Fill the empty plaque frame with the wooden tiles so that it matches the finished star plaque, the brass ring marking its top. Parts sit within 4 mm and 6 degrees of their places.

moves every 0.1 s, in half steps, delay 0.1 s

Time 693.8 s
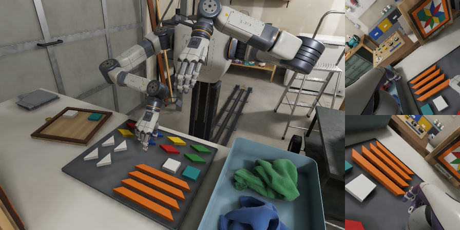C531 R485636413500600500460500408042t515508624i515586626m506544574r490541566l479539559e430588493 L514563403500600500545500589096t515512623i521394624m504394625r487393622l472396602e603541409

R594500441500506500500e586506428
R594500441499504502500e589500435
R593504443499504502500e594500441
R590506443498506499500e596496448
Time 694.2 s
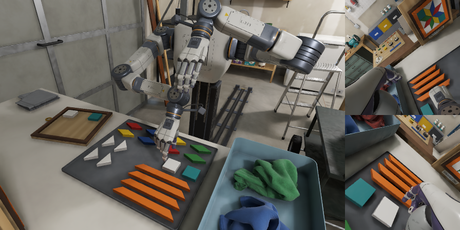C531 R505636400500600501457500410042t515508624i515586626m506544574r490541566l479539559e448589477 L514563403500600500545500589096t515512623i521394624m504394625r487393622l472396602e603541409

R582512450498506499500e588482455
R569514457e577478463
R549518467e558488477
R528520481500502500500e540502491
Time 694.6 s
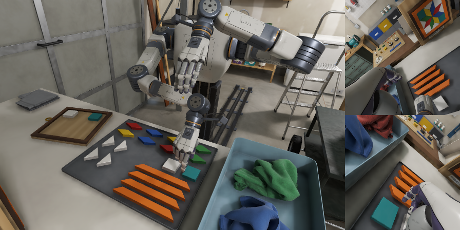C531 R521639389500600501454500411042t515508624i515586626m506544574r490541566l479539559e467586467 L514563403500600500545500589096t515512623i521394624m504394625r487393622l472396602e603541409

R512512491
R504504498
hold
hold
R500512500
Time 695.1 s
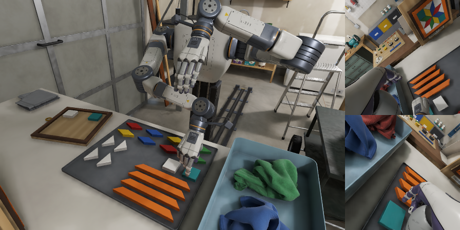C531 R524641388500600501453500412042t515508624i515586626m506544574r490541566l479539559e473586465 L514563403500600500545500589096t515512623i521394624m504394625r487393622l472396602e603541409

R501524498498500499500
R503532500
R500532500
R500520500
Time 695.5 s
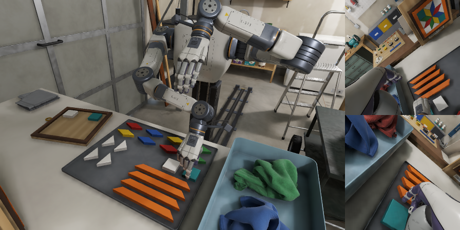C531 R524645387500600500453500412042t515508624i515586626m506544574r490541566l479539559e474588466 L514563403500600500545500589096t515512623i521394624m504394625r487393622l472396602e603541409

hold
R500500500
hold
Rt500506500i500495500
Rt500512500i500489500
Rt500501500i500499500
